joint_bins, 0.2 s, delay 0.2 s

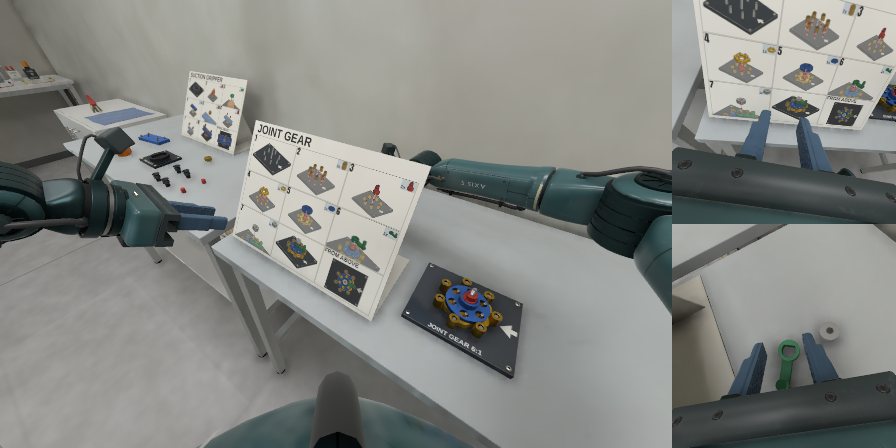R joints 90 27 -103 70 -91 34 7, 680 -85 913, 55 42 -72, 62 -79 0, 44. L joints 24 69 -8 135 -100 61 8, 430 208 1044, 61 -55 -57, -67 -74 0, 32. Torso joints 355. Base. Camera 115 1 1293, 77 0 -64, 1 -100 0

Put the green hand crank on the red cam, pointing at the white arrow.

128 128 128 128 128 128 128 101 128 128 128 128 128 128 128 74 128 128 128 128
